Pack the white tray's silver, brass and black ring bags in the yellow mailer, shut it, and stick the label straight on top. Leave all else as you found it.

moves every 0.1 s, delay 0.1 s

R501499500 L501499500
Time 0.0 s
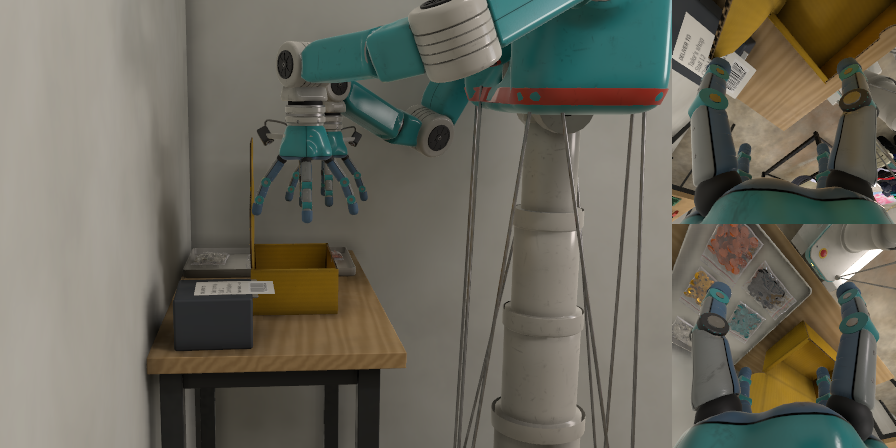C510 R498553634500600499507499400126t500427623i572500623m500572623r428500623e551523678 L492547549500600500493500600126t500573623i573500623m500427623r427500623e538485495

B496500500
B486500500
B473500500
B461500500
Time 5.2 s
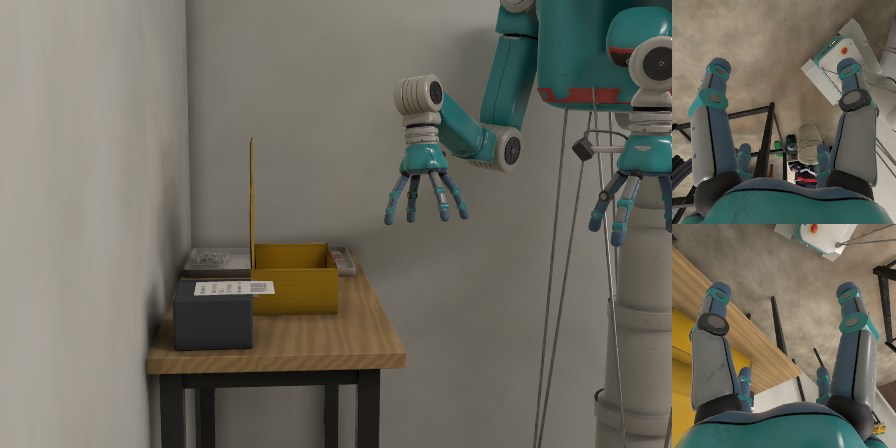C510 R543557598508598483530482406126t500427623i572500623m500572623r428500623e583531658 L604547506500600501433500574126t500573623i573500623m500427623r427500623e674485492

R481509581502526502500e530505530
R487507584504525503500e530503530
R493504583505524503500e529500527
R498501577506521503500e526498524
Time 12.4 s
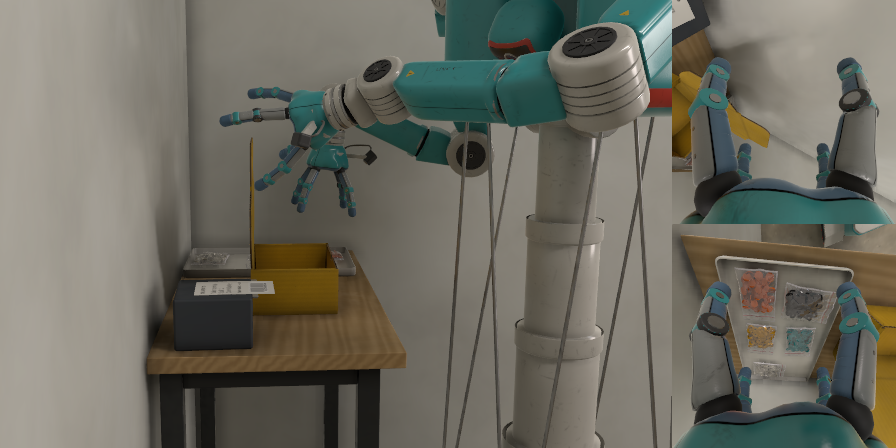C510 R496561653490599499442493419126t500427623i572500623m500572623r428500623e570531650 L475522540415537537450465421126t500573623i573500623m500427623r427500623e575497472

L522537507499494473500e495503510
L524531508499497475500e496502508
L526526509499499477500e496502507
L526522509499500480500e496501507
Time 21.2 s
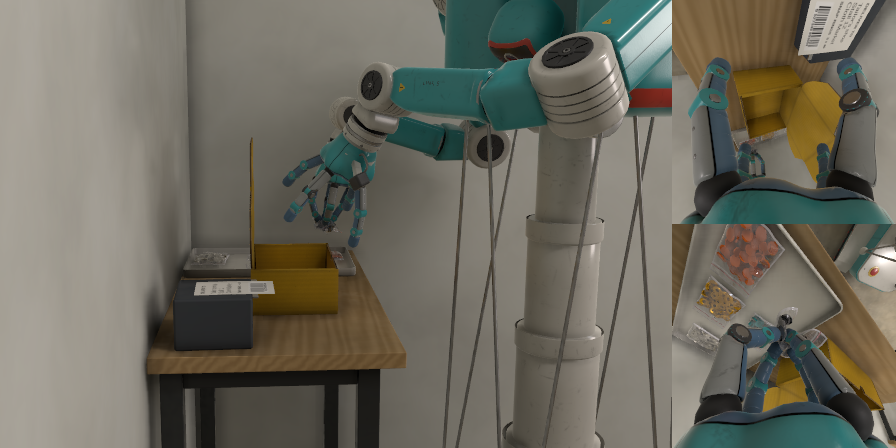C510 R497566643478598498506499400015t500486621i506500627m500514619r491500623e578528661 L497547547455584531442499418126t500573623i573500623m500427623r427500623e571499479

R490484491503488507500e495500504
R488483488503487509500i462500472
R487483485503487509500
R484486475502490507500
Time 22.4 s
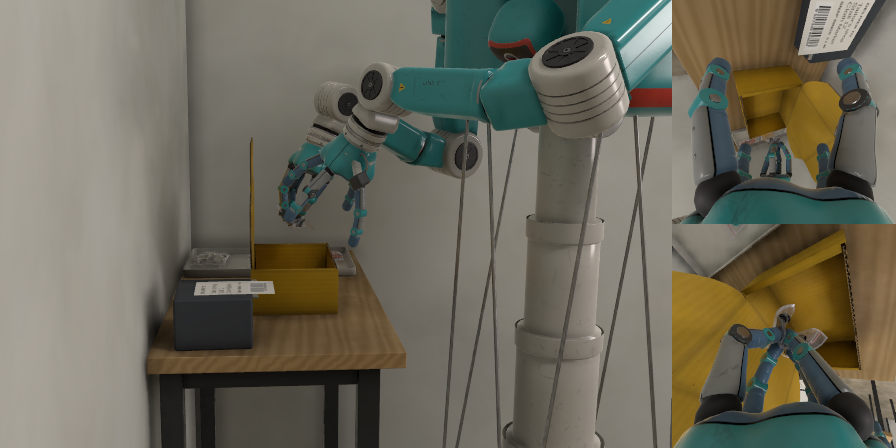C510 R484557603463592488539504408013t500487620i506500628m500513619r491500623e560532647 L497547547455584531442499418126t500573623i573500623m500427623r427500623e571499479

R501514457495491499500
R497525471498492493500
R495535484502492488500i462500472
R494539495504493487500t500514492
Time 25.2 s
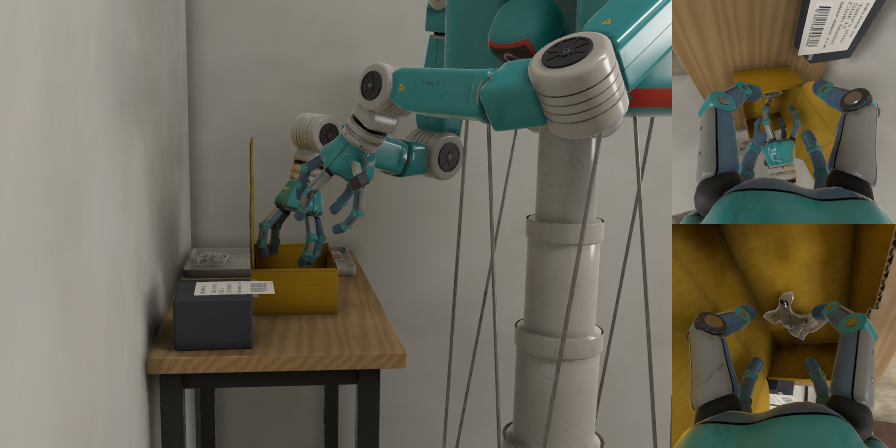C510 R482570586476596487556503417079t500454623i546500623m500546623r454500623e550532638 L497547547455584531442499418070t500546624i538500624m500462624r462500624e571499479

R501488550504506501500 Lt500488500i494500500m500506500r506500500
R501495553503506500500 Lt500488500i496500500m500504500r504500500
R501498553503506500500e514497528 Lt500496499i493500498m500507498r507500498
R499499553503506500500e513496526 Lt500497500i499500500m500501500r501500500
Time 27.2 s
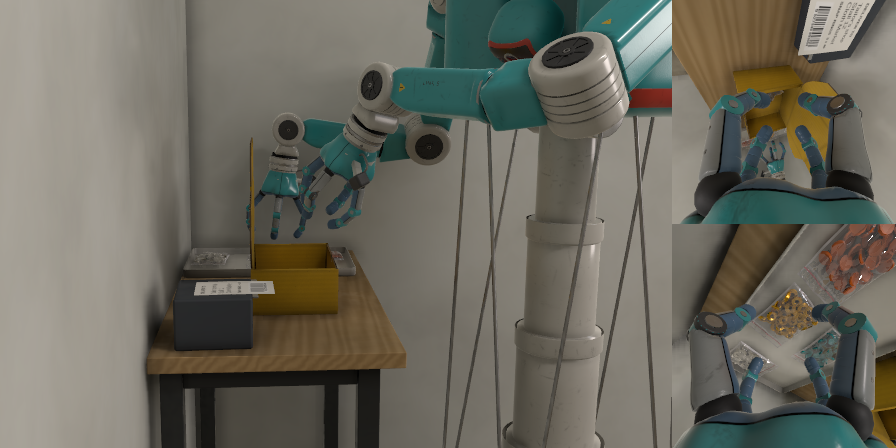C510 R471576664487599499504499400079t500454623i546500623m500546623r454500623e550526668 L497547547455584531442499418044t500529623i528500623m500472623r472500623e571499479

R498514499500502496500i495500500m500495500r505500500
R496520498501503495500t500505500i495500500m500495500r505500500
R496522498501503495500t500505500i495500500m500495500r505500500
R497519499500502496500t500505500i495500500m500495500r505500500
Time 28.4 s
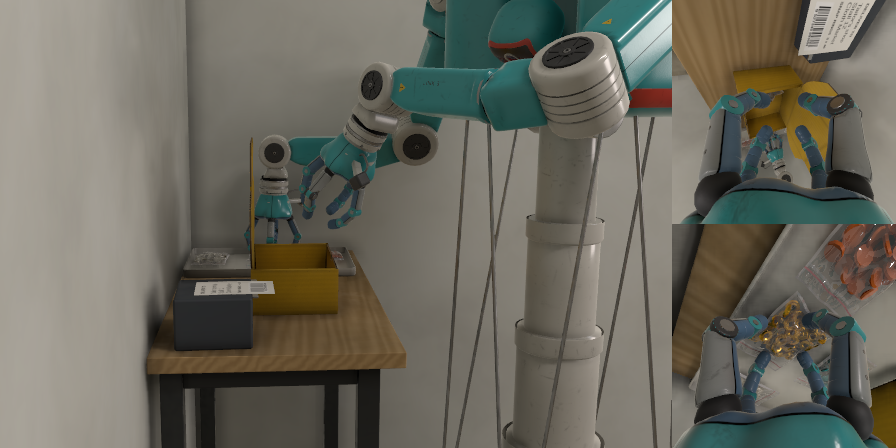C510 R469588663497600500498500400049t500469623i534500623m500531623r469500623e543526664 L497547547455584531442499418044t500529623i528500623m500472623r472500623e571499479

Rt500505500m500495500r505500500
Ri501500500m500495500r505500500
Rt500505500m500494500r505500500
Rt500505500m500494500r506500500
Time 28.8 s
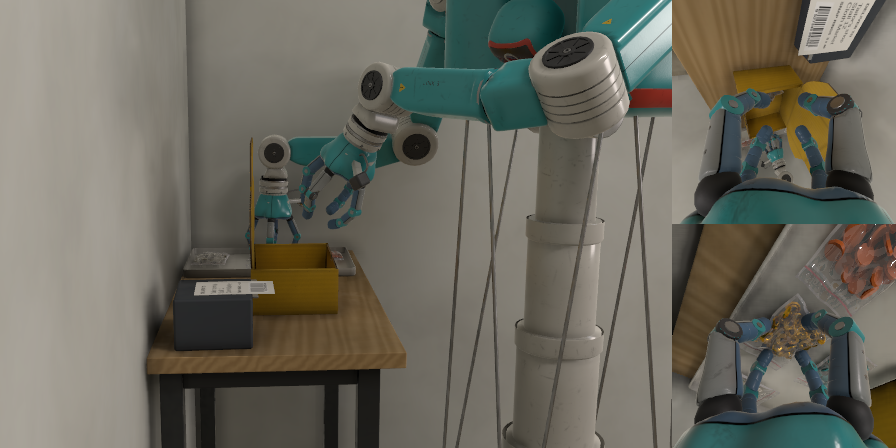C510 R469588663497600500498500400041t500473623i533500623m500527624r472500623e543526664 L497547547455584531442499418044t500529623i528500623m500472623r472500623e571499479

Rt500505500m500494500r506500500
Rt500505500m500493500r506500500
Rt500506500i501500501m500493499r507500500
Rt500506500m500492499r507500500
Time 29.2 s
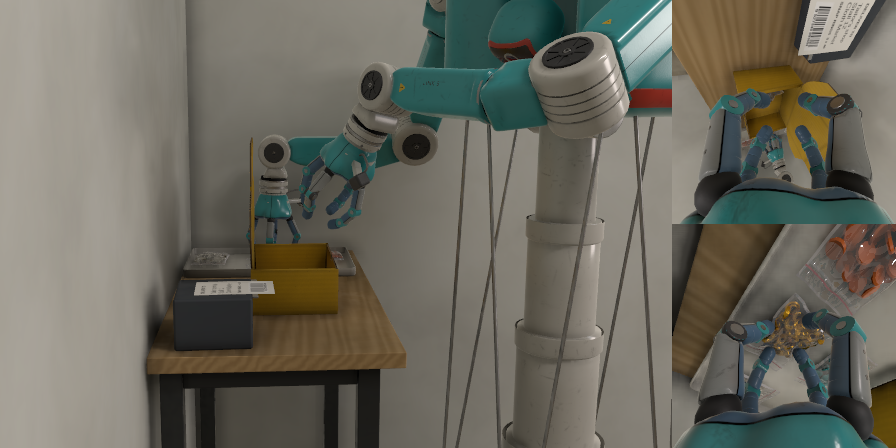C510 R469588663496600500498500400033t500477624i534500623m500524624r476500624e543526664 L497547547455584531442499418044t500529623i528500623m500472623r472500623e571499479

Rt500507499m500492498r507500499
Rt500507499m500492499r508500499
Rt500507499m500492499r508500499
Rt500506499r508500499
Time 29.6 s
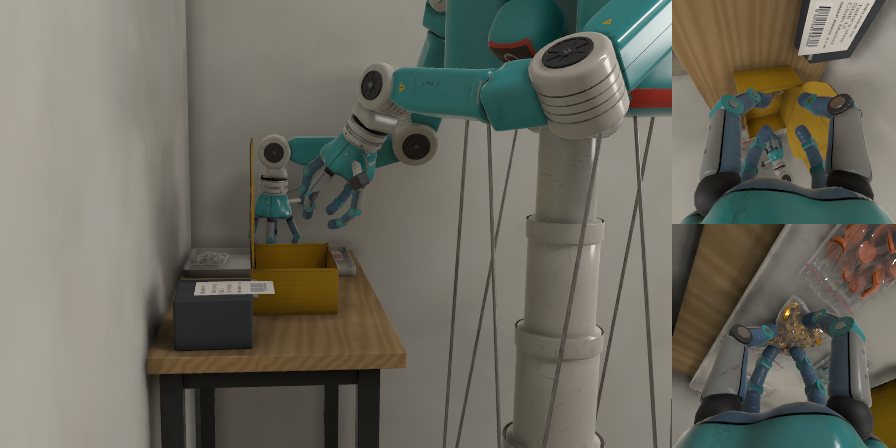C510 R469588663496600500498500400021t500483624i534500623m500518624r482500624e543526664 L497547547455584531442499418044t500529623i528500623m500472623r472500623e571499479

Rt500506499m500492499r508500499
Rt500506499m500492498r509500498
R503498501t500506499m500492498r504500498
R504492501500500501500t500507499m500491498
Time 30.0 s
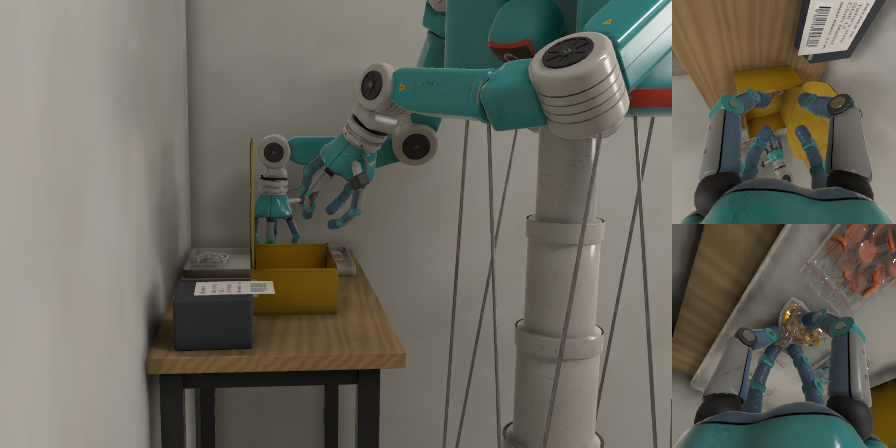C510 R469587663496600500498500400013t500487624i535500623m500514625r485500625e543526664 L497547547455584531442499418044t500529623i528500623m500472623r472500623e571499479

R505483500499500504500t500507499e513502501
R507473500499500506500t500507499m500491499e518502502
R508467501499500507500m500490500e520501505
R508465501500500508500t500502498m500489500e519500507
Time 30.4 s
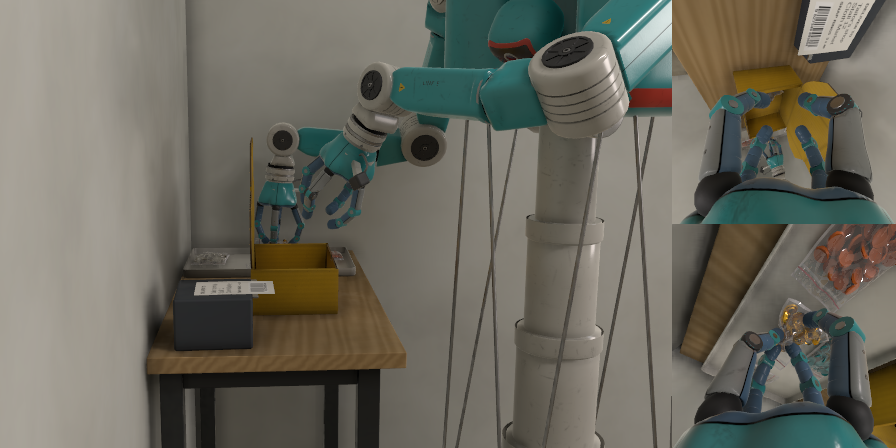C510 R471579663490599499498499400006t500491625i535500624m500511626r486500624e547527665 L497547547455584531442499418044t500529623i528500623m500472623r472500623e571499479

R507469501500500507500t500505498i498500500m500487498r503500499e516500505
R505476501499500505500t500512494i487500497m500482488r514500494
R503484500499500503500t500520489i476500492m500472478r523500486
Rt500525483i470500486m500467469r530500479
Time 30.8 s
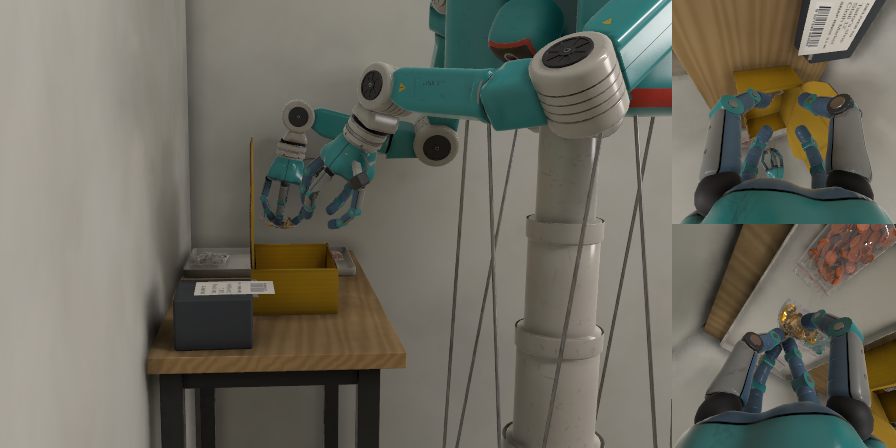C510 R473569664481598499498498400002t500491625i533500623m500507628r487500624e554527667 L497547547455584531442499418044t500529623i528500623m500472623r472500623e571499479

R501497500i476500488m500465472
Rt500525483i485500492m500464473
Ri493500497m500463474
Ri495500498
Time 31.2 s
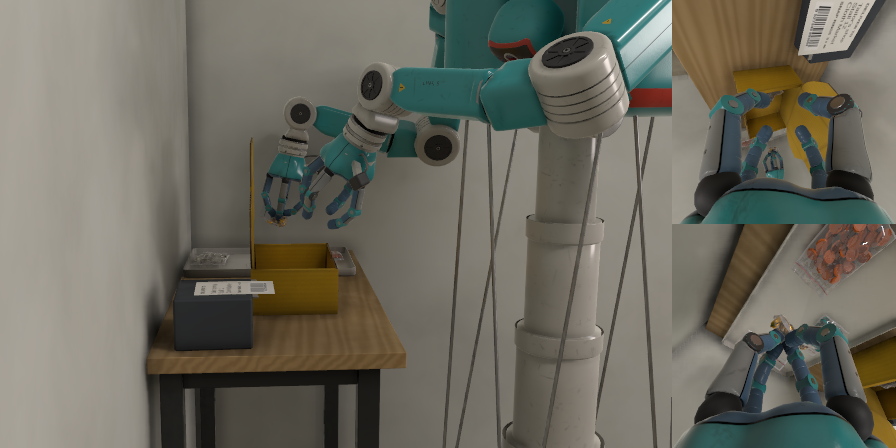C510 R473567663480598498498498400001t500491625i511500615m500506626r489500622e555527668 L497547547455584531442499418044t500529623i528500623m500472623r472500623e571499479

hold
Rt500527482i493500497m500464475r526500481
Rm500464474
Rt500528482i492500496m500464474
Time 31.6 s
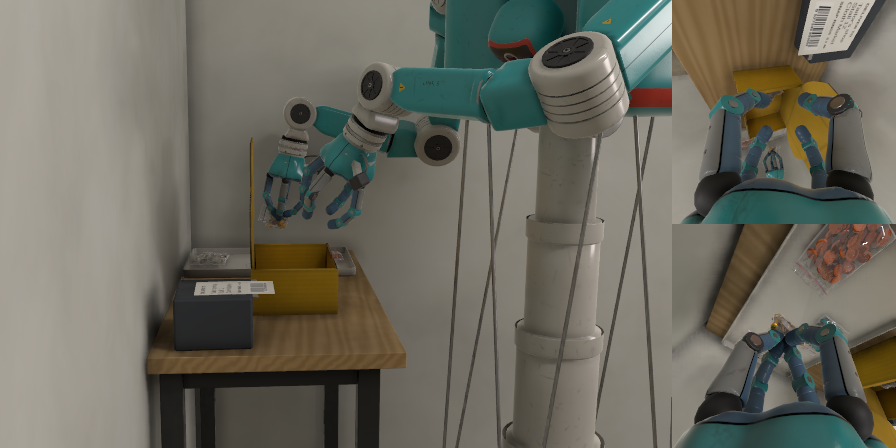C510 R473567663480598498498498400000t500490626i512500617m500503626r494500621e555527668 L497547547455584531442499418044t500529623i528500623m500472623r472500623e571499479

Rm500464473r525500481
hold
Ri492500495
hold
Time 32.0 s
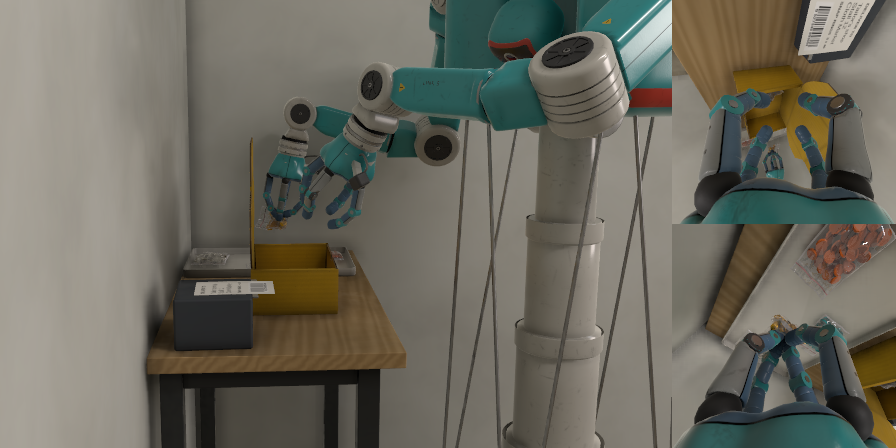C510 R473567663480598498498498400000t500491626i511500617m500503627r494500622e555527668 L497547547455584531442499418044t500529623i528500623m500472623r472500623e571499479

hold
R502497494500497502500
R505494487501494503500
R508491477502491505500
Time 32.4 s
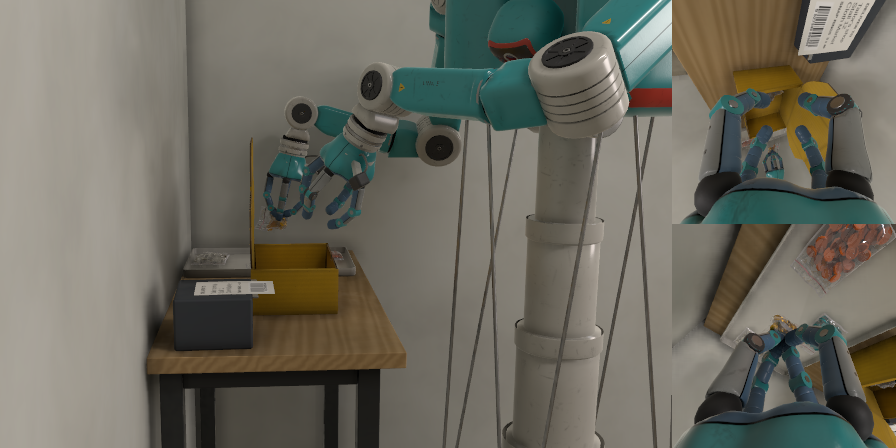C510 R474566662479598498501498400000t500491626i511500617m500503627r494500622e556527668 L497547547455584531442499418044t500529623i528500623m500472623r472500623e571499479

R511489469503489507500
R512489461503487507500e517504491
R512490458503487507500e514504488
R511493453502490506500e510505485
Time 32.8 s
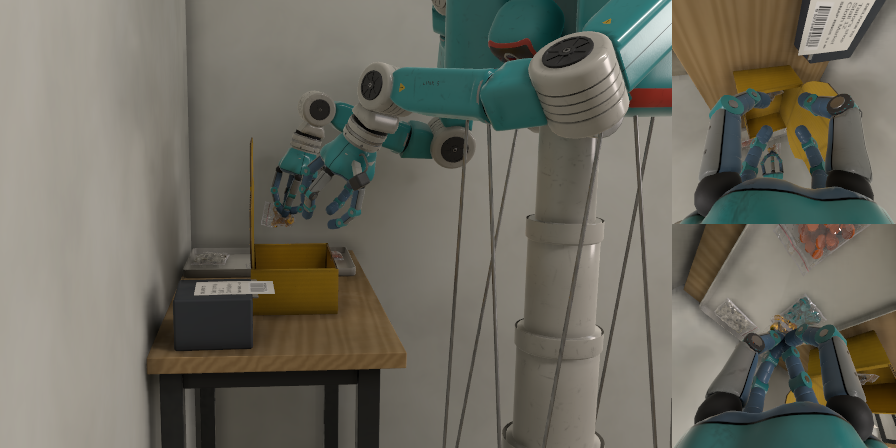C510 R478562648470595498518504402000t500491626i511500617m500503627r494500622e562528666 L497547547455584531442499418044t500529623i528500623m500472623r472500623e571499479

R511495450501493504500m500463472e506506481
R510497449501494503500e503506478
R508498449502493503500e500506477
R506500449501491503500
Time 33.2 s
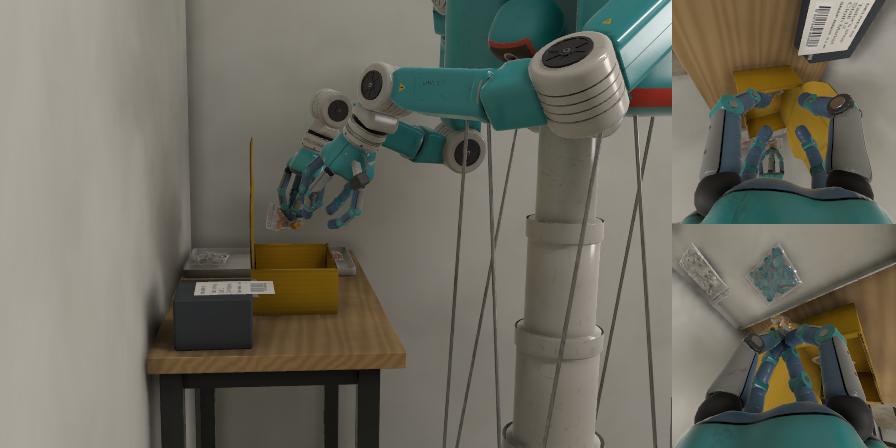C510 R482561626464593497529508405000t500491626i511500617m500503627r494500622e565530658 L497547547455584531442499418044t500529623i528500623m500472623r472500623e571499479

R504501449501489502500
R501505450501487500500
R499511455501487499500
R497519469503489493500
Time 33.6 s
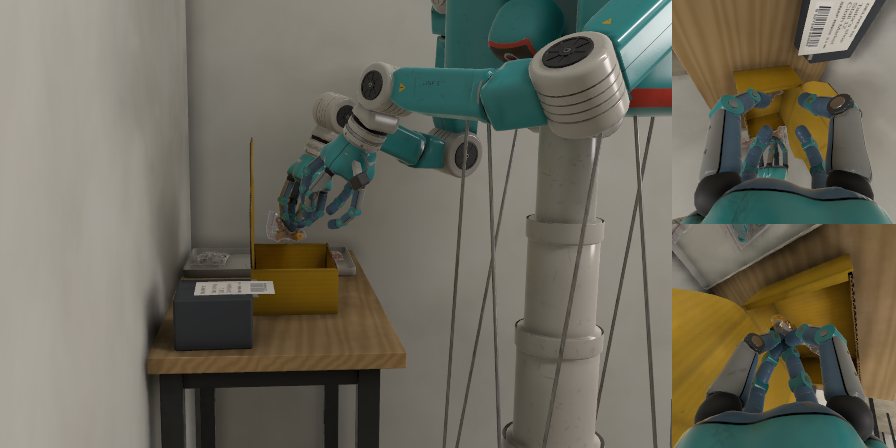C510 R483563604464593492544510411000t500491626i511500617m500503627r494500622e560532649 L497547547455584531442499418044t500529623i528500623m500472623r472500623e571499479

R496526483505493488500t500528481e476501483
R494530494506495486500e476499484
R495530498505496487500
R496525501504497491500
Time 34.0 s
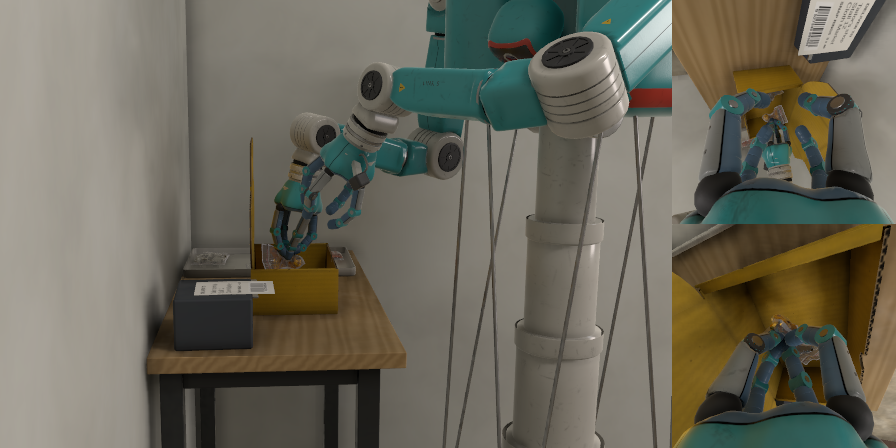C510 R481575597480598496555508417000t500491626i511500616m500503627r494500622e551532643 L497547547455584531442499418044t500529623i528500623m500472623r472500623e571499479

R499520501502499496500
R500516500
R501514500500500500500
R501508500
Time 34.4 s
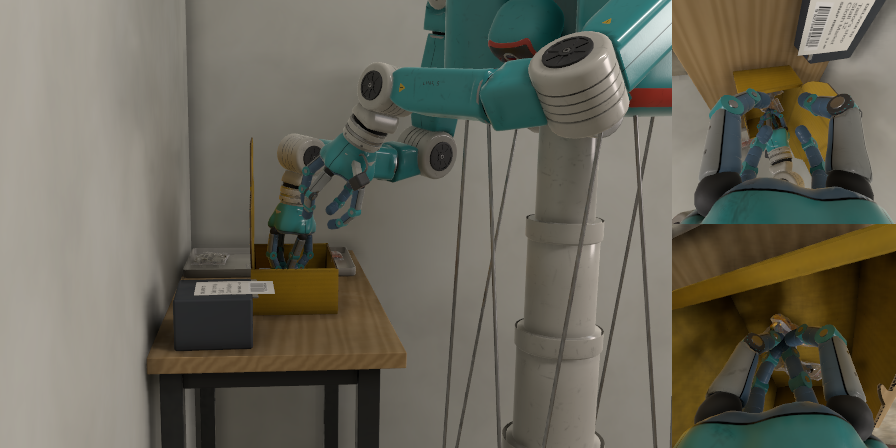C510 R480583598486599499557507418000t500491626i511500616m500503627r494500622e547532641 L497547547455584531442499418044t500529623i528500623m500472623r472500623e571499479

hold
hold
hold
hold
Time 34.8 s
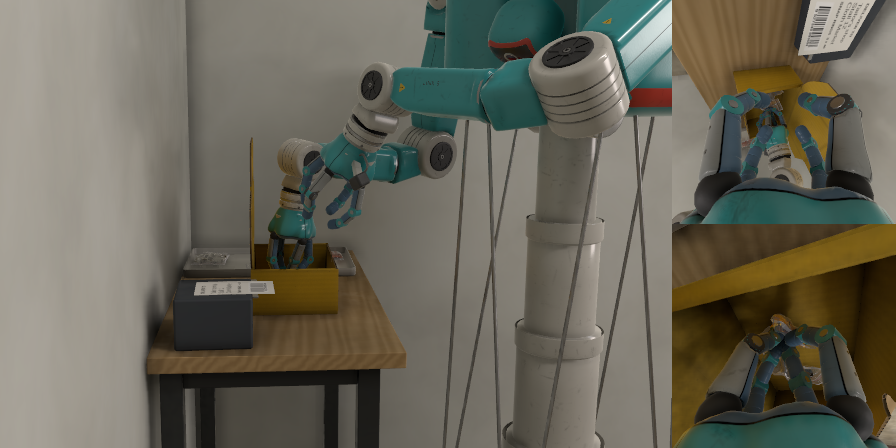C510 R480585597486599499557507418000t500491626i511500616m500503627r494500622e547532641 L497547547455584531442499418044t500529623i528500623m500472623r472500623e571499479

R499500500 L499499499 B499500500
R496500498t500528482 L496499498 B496500500
R493500496 L493498496 B492500500
R492499495 L492498496 B489500500
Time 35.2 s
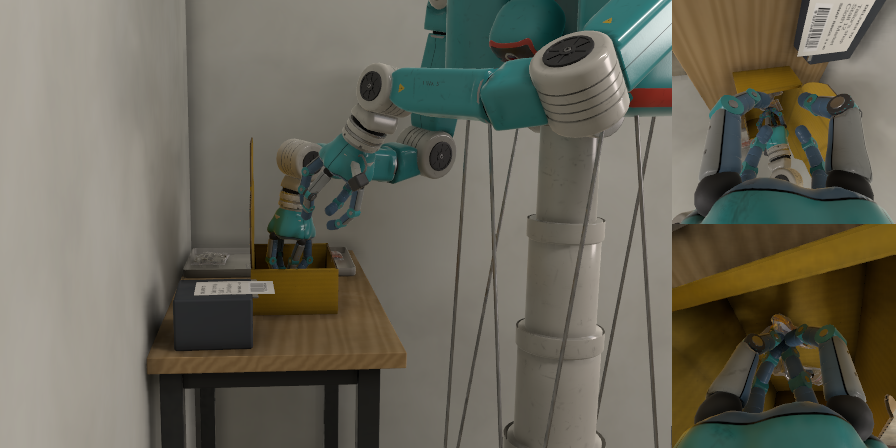C510 R480585597486599499557507418000t500492626i511500616m500503627r493500622e546532641 L497547547455584531442499418044t500529623i528500623m500472623r472500623e572499479

R491499495r526500480 L491498496 B489500500
R492500496 L492498496 B490500500
R493500496 L493499496 B492500500
Rt500528482
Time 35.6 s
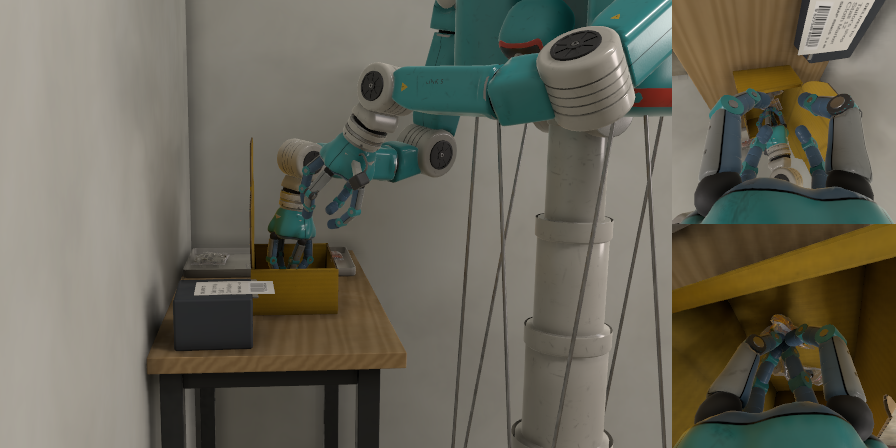C510 R480585598486599499557507418000t500492626i511500616m500503627r493500622e546531641 L497547547455584531442499418044t500529623i528500623m500472623r472500623e574498482

hold
Ri492500495
Rt500528481i491500495r527500479
hold
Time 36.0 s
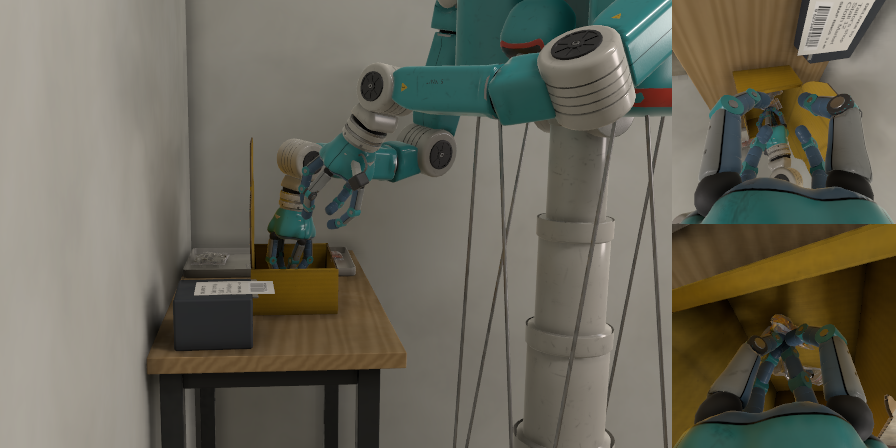C510 R480585597486599499557507418000t500493626i511500617m500503626r493500622e546531641 L497547547455584531442499418044t500529623i528500623m500472623r472500623e575497482

hold
hold
R500499500
Rr527500479
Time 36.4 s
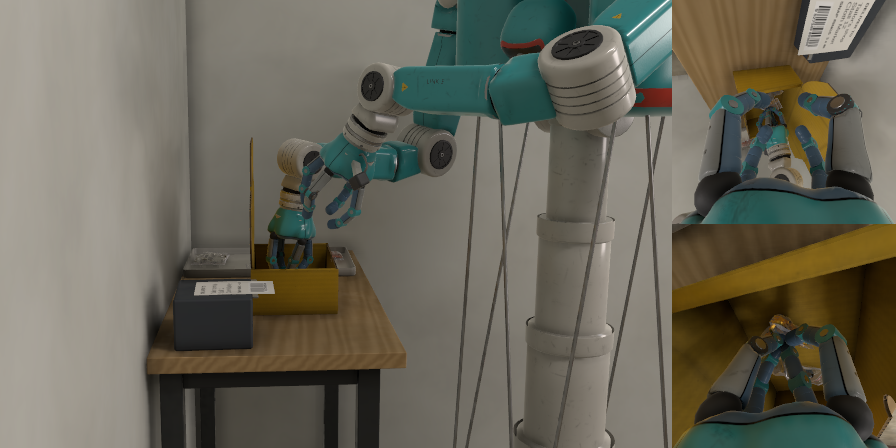C510 R480585598486599499557507418000t500494625i511500616m500501626r493500623e547531641 L497547547455584531442499418044t500529623i528500623m500472623r472500623e575497482

R501498500t500516489i498500499m500476484r518500487
R501498500t500492498i516500506m500500496r491500499
R501497500t500466500i532500507m500526499r471500501
R500496500t500459499i534500506m500542498r465500501
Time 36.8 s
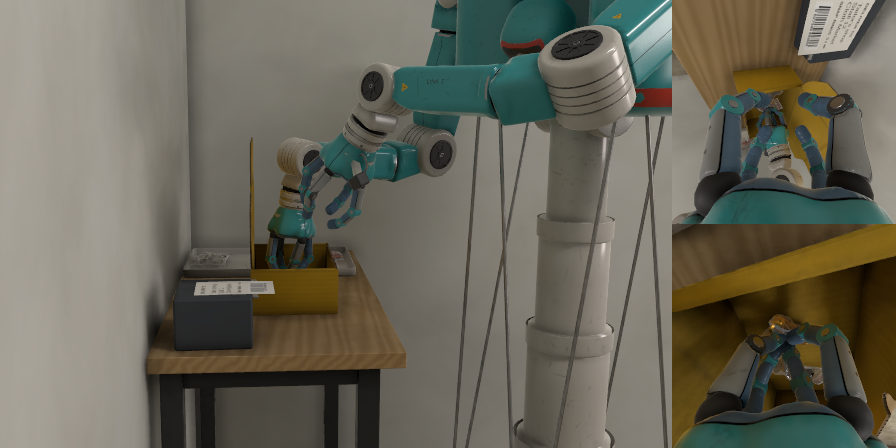C510 R480585598486599499557507418000t500494624i513500617m500502626r492500622e546531641 L497547547455584531442499418044t500529623i528500623m500472623r472500623e575497482

R500495500t500465497i531500502m500542498r467500501
R500493500t500484498i520500500m500530498r480500500
R501488501499500502500t500496499i506500500m500514498
R502481501497500504500i498500500
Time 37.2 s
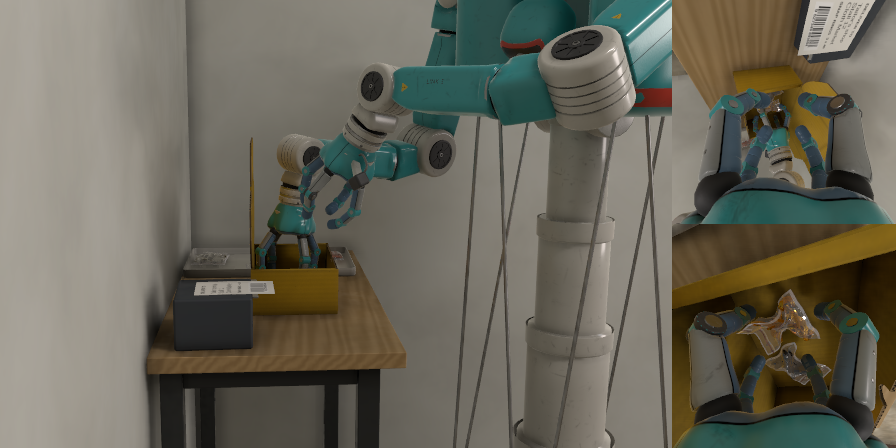C510 R480582597486599498557507418075t500453623i550500623m500542624r457500623e546531641 L497547547455584531442499418044t500529623i528500623m500472623r472500623e575497482

R503470504493501507500i495500500
R504460509491501509500
R505465524495504508500
R506479540500507504500e518500520
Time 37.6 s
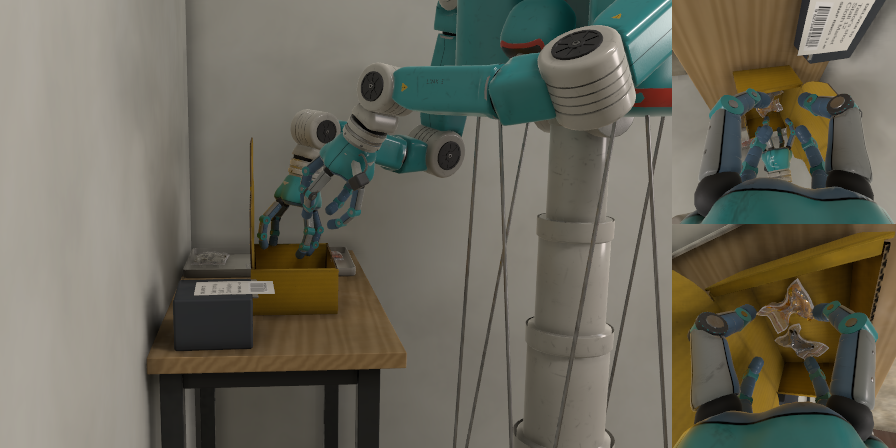C510 R481571599477597490556505417078t500454623i547500623m500545623r454500623e551531646 L497547547455584531442499418044t500529623i528500623m500472623r472500623e575497482

R503490550503509501500e515499521
R499496554504510499500e510497522
R492499554502510498500e503496522
R486500553500509498500e497495521
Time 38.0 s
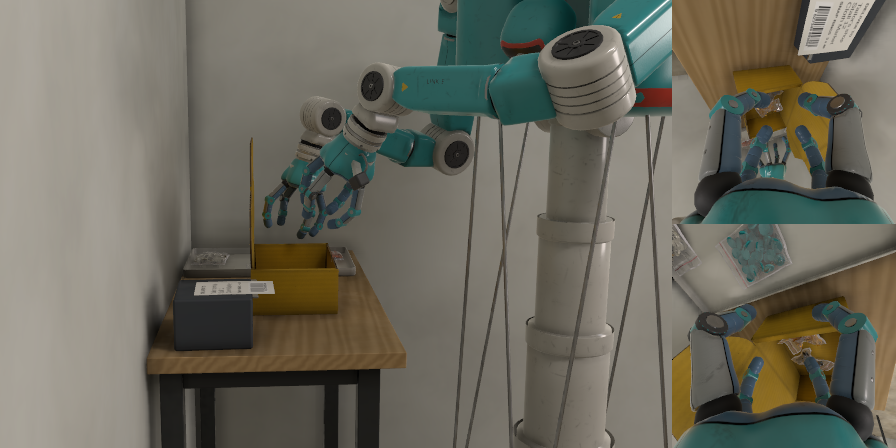C510 R482565619473596496545509411078t500454623i546500623m500545623r454500623e558531655 L497547547455584531442499418044t500529623i528500623m500472623r472500623e575497482

R481501552499509497500e492495519
R478502550498509497500e486494516
R470504543498511497500e477493510
R461506535498512496500e466492503
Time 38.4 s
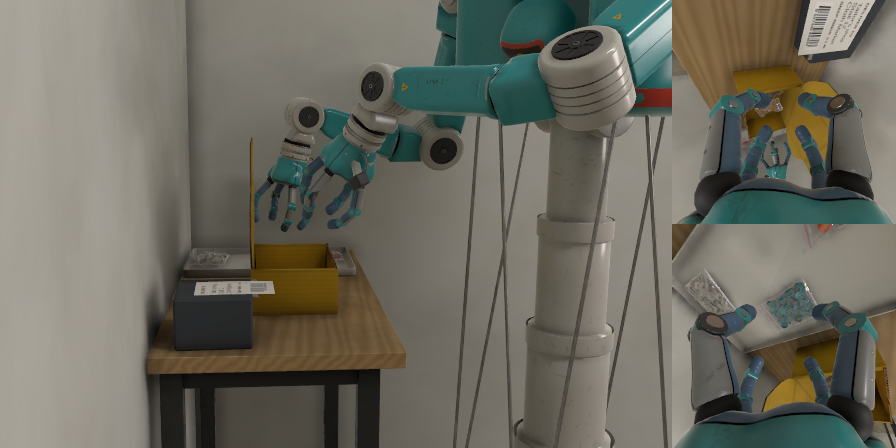C510 R473567644477597498531505405078t500454623i546500623m500545623r454500623e555529664 L497547547455584531442499418044t500529623i528500623m500472623r472500623e575497482

R454509526498513496500e456490495
R450511517498513496500
R450511513498513496500
R453510512499513497500
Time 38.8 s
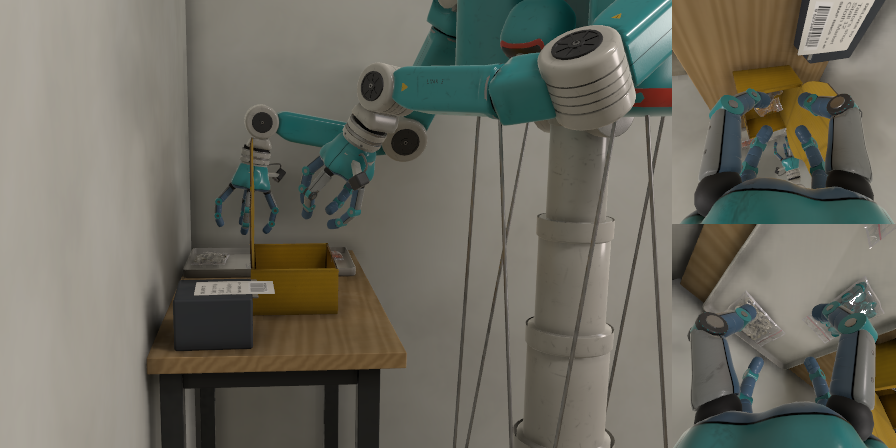C510 R453572653483599498513500401078t500454623i546500623m500545623r454500623e537524662 L497547547455584531442499418044t500529623i528500623m500472623r472500623e575497482

R463509510499510497500
R474506507499507498500
R487502504500504499500
R494499501
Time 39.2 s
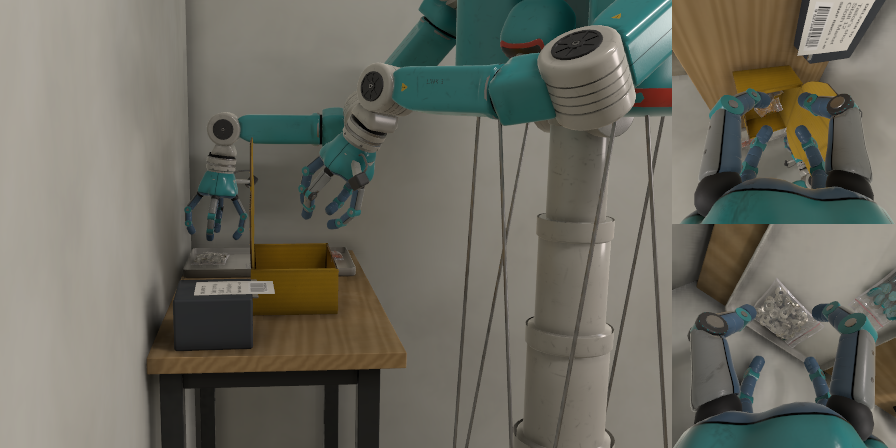C510 R439576657488599498499498400078t500454623i546500623m500545623r458500624e518515658 L497547547455584531442499418044t500529623i528500623m500472623r472500623e575497482

Rr495500499
R496499501r492500499
Rt500502500i497500500m500498500r502500499
R496505501500500498500t500505500i495500500m500495500r505500499
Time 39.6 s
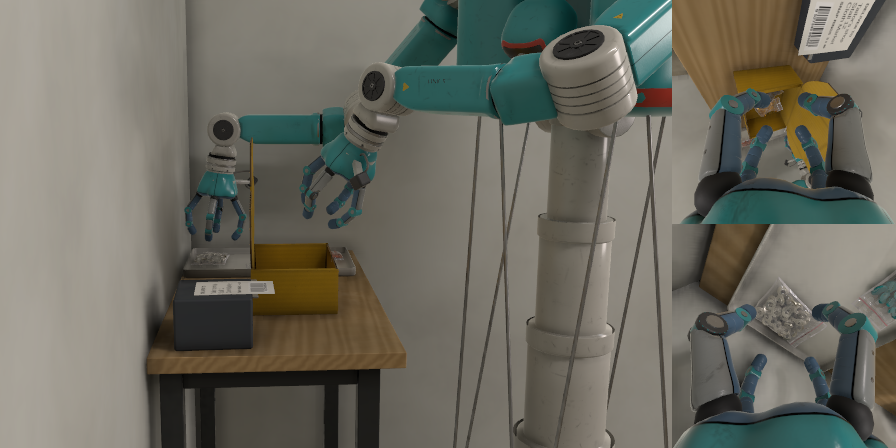C510 R439576657486599499499499400078t500454623i546500623m500545623r461500624e518515658 L497547547455584531442499418044t500529623i528500623m500472623r472500623e575497482

R496514501500499496500i495500500r506500499
R496522500500497493500t500505500i495500500m500495500r505500500
R496525499501497492500t500505500i495500500m500495500r505500500
R495520498501497494500t500505500i495500500m500495500r504500500
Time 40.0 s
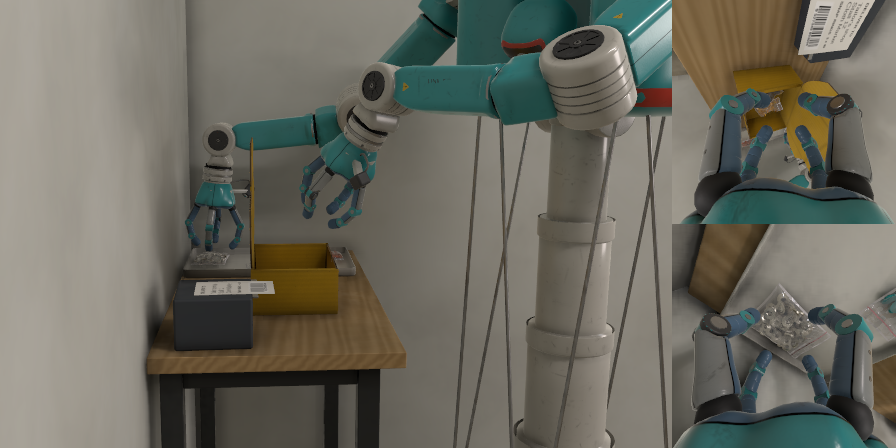C510 R438582657491600499501499400068t500459623i541500623m500541623r472500623e514513656 L497547547455584531442499418044t500529623i528500623m500472623r472500623e575497482

R496514498500497496500t500505500i495500500m500495500r504500500
R497507499500498497500t500505500i495500500m500495500r503500501
Rt500505500i495500500m500495500r502500501
Rt500505500i495500500m500495500r503500501
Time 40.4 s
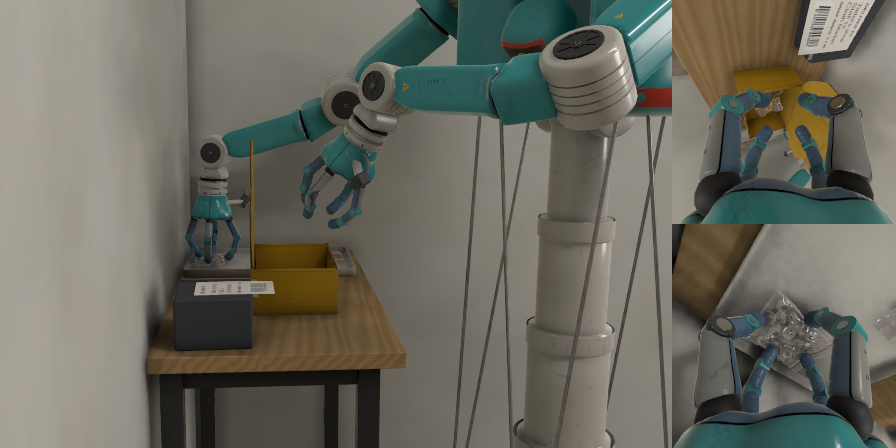C510 R437588657495600499503499400057t500465623i536500623m500536623r481500622e506506653 L497547547455584531442499418044t500529623i528500623m500472623r472500623e575497482

Rt500505500i495500500m500495500r503500501
R501500499t500505500i495500500m500495500r504500501
Rt500505500i495500500m500495500r504500500
R502501499t500506500i495500500m500495500r506500500
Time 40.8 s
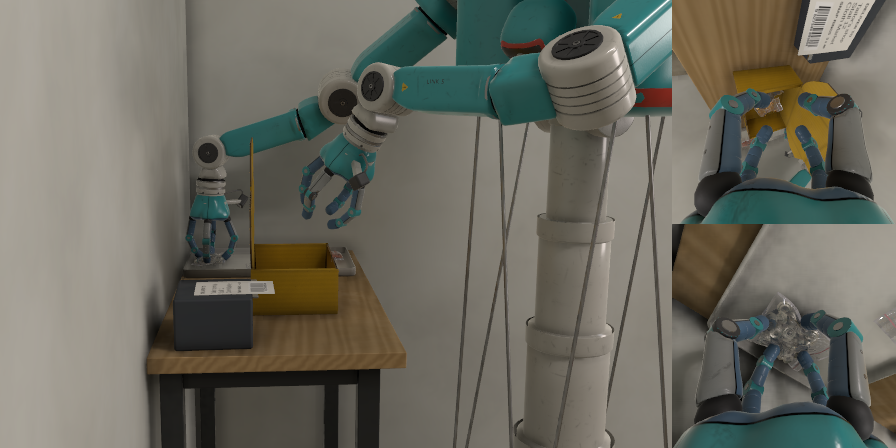C510 R437588657496600499503499400048t500470623i532500623m500532623r484500624e505505652 L497547547455584531442499418044t500529623i528500623m500472623r472500623e575497482

R502502500t500506500i495500500m500494500r506500500
Rt500506500i494500500m500494500r506500500
Rt500506500i494500500m500494500r507500499
Rt500507499i493500499m500494499r508500498
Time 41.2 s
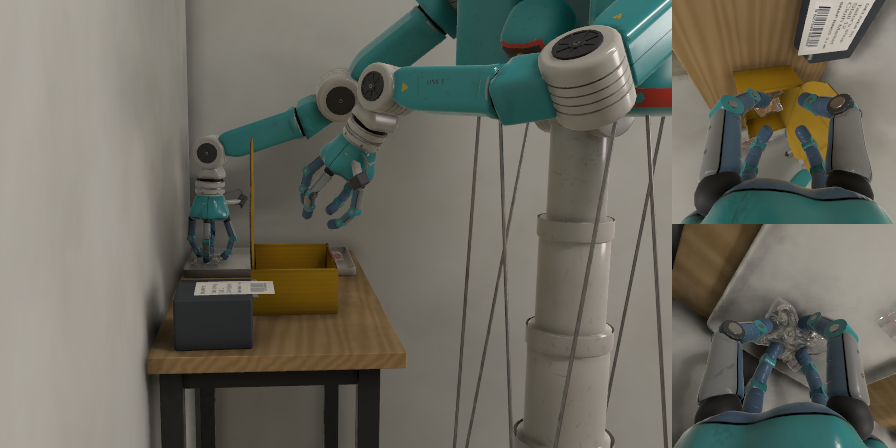C510 R436588657496600499504499400040t500475624i529500624m500528624r488500625e504504652 L497547547455584531442499418044t500529623i528500623m500472623r472500623e575497482

Rt500507499i493500499m500493499r508500498
Rt500507499i493500499m500493499r509500500
Rt500506499i493500499r509500501
Rt500506499i493500499m500494499r509500500
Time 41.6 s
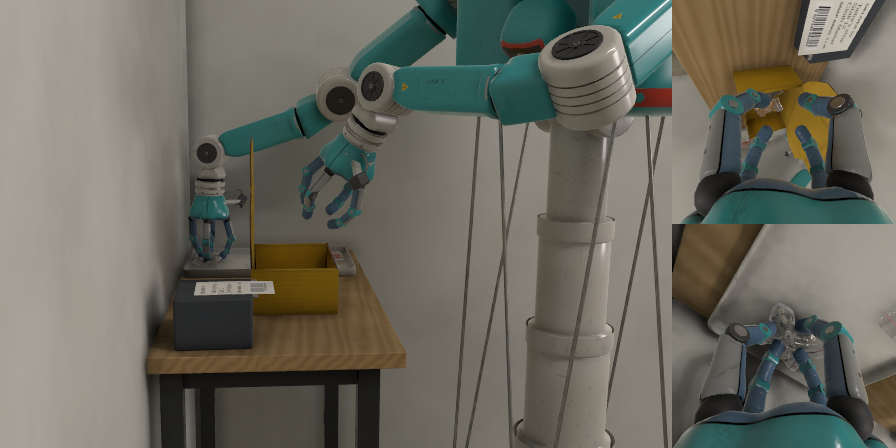C510 R436588657496600499504500400031t500480624i525500624m500524624r492500625e504504652 L497547547455584531442499418044t500529623i528500623m500472623r472500623e575497482

Rt500506499i493500499m500494499r502500497
Ri493500499m500494499
Rt500505499i493500499m500494499
Rt500506499i493500499m500493499
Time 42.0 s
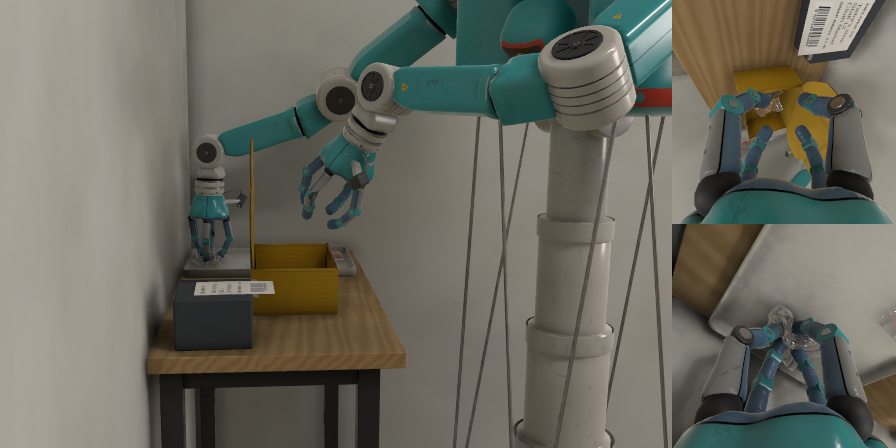C510 R436587657496600499503500400023t500485623i521500624m500521624r496500626e504504652 L497547547455584531442499418044t500529623i528500623m500472623r472500623e575497482

R504500499500500500500i493500499
R505494499500500501500t500501500i493500499m500493499
R507486500500500503500i493500499m500492499
R508475501499500506500i492500499m500492499
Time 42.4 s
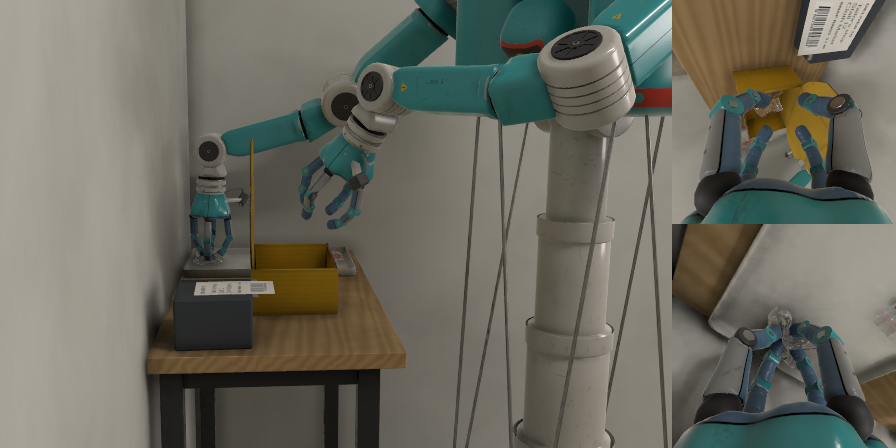C510 R437586657495600500503500400019t500487624i516500624m500519625r494500624e507507653 L497547547455584531442499418044t500529623i528500623m500472623r472500623e575497482

R509468501499499507500i492500499m500491499
R509465501499499507500i492500498m500491498e528518511
R508468500499500507500i491500498m500490498
R506475500499500505500i490500498m500490498
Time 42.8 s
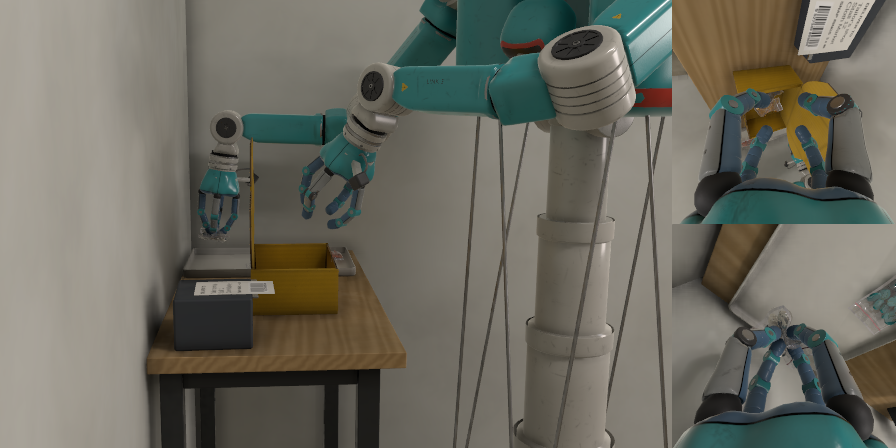C510 R440573657484599498504499400015t500486624i513500625m500514625r494500624e520516659 L497547547455584531442499418044t500529623i528500623m500472623r472500623e575497482

R504483501500500503500i495500498
R502492501500500502500t500508496i486500492m500485492r513500493
Rt500516491i475500483m500474483r524500484
Rt500522487i467500475m500467474r532500475
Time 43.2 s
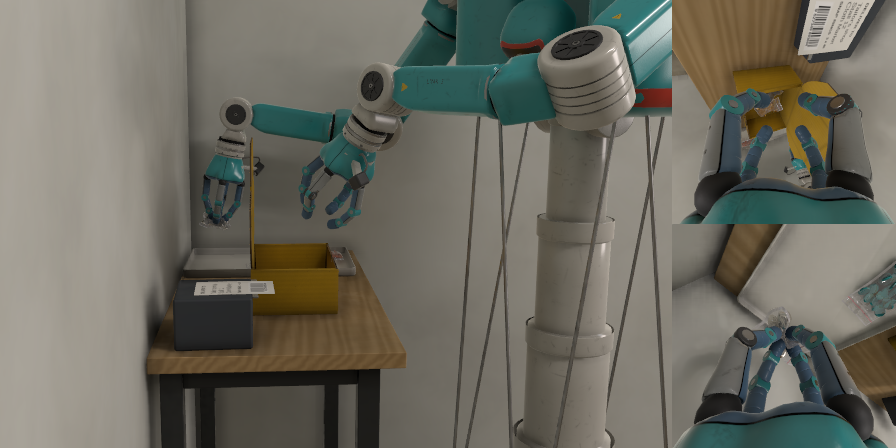C510 R441567657480598498504499400011t500488623i511500625m500512626r493500625e524519661 L497547547455584531442499418044t500529623i528500623m500472623r472500623e575497482

hold
hold
Rm500470477
R503498499
